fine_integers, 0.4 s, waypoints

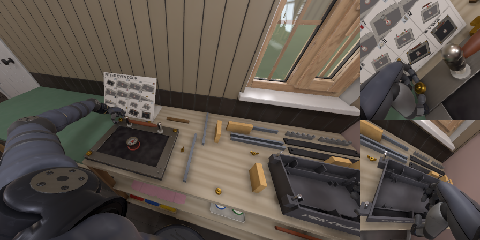R 440 -361 182, 0 0 -100, 99 -16 0, 18, tips 17 24 106, 17 70 107, 7 44 74, -10 40 66, -21 39 60. L 481 702 27, 0 0 -100, -100 -7 0, 17, tips 17 -25 107, 17 -68 108, 7 -45 63, -10 -43 56, -22 -41 51. Base. Head 28 42. Camera 124 39 597, 66 35 -67, 47 -88 0
44007,-36091,18189,-23872,-20379,17,1784,1652,2372,10641,1733,6956,10725,655,4357,7433,-979,4033,6606,-2096,3887,5987,48085,70206,2683,22985,-21416,-77,1698,1663,-2455,10715,1707,-6770,10815,663,-4536,6258,-1000,-4305,5556,-2174,-4137,5066,0,0,0,4878,7349

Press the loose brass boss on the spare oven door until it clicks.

44007,-36114,18188,-23872,-20379,14,1753,1618,2394,10653,1707,6929,10695,657,4334,7388,-973,4032,6579,-2112,3930,5960,48082,70206,2929,22983,-21416,-74,1894,1638,-2302,10720,1700,-7026,10813,663,-4436,6558,-1000,-4205,5756,-2174,-4037,5166,-3,0,0,4860,7349
